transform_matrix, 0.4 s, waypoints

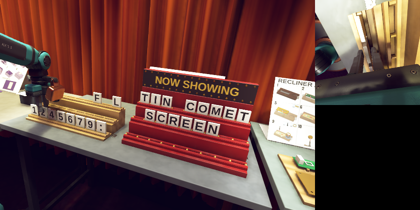R 461 38 66, 0 0 -100, 98 -21 0, 20. Camera -261 -570 400, 94 9 -32, 12 -99 9
matrix: 0.205 0.979 -0.001 0.461 0.979 -0.205 -0.003 0.038 -0.003 0.000 -1.000 0.066; gripper: 0.020

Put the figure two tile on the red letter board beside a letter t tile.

matrix: 0.205 0.979 -0.001 0.461 0.979 -0.205 -0.003 0.038 -0.004 0.000 -1.000 0.066; gripper: 0.000
